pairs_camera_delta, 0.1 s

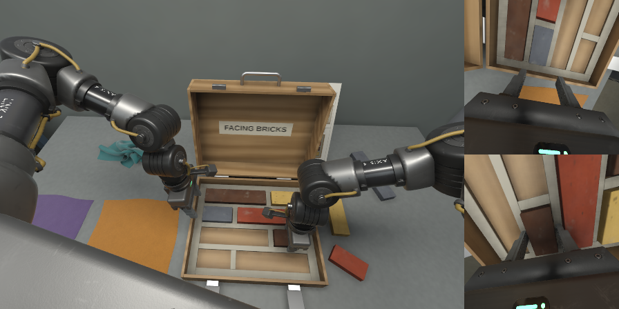R 175 254 665, 0 62 78, 5 -78 62, 56. L -108 143 637, 19 63 75, -5 77 -63, 60. Base. Head 17 52. Camera 707, 0 -62 -78

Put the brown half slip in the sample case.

R: position x=+0 y=+0 z=+0 rotation rx=-0.1 ry=+0.0 rz=+0.0 grip=+8 | L: position x=+0 y=+0 z=+0 | base forward=+0 left=+0 turn_left=+0.0 | head pan=-0.1 tilt=+0.0
